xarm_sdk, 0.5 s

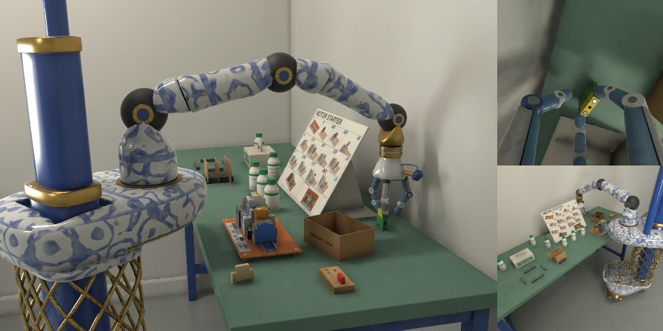R 560 -381 50, 0 0 -100, -73 68 0, 42, tips 0 -23 147, 28 16 147, -28 16 147. Base. Camera -689 -1045 516, 71 67 -24, 68 -73 -2
arm.set_servo_cartesian([559.9, -381.1, 50.5, -179.8, 0.0, -133.0])
arm.set_gripper_position(251)
arm.move_thumb(0.0, -22.7, 146.8)
arm.move_index(27.8, 16.1, 146.5)
arm.move_middle(-27.9, 15.9, 146.7)
base.move(0.0, 0.0, 0.0)

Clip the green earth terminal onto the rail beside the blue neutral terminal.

arm.set_servo_cartesian([559.9, -381.1, 50.3, -179.8, 0.0, -132.8])
arm.set_gripper_position(139)
arm.move_index(17.8, 11.6, 145.9)
arm.move_middle(-18.5, 11.8, 146.0)
base.move(0.1, -0.1, 0.0)
